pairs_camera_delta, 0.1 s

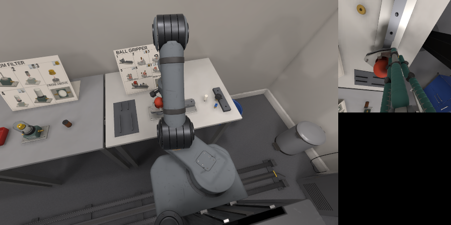R -7 -48 889, 0 52 85, 96 23 -14, 23. Camera 844, 0 -52 -85

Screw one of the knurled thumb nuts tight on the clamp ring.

position x=+0 y=+0 z=+0 rotation rx=+0.0 ry=+14.4 rz=+23.7 grip=-9
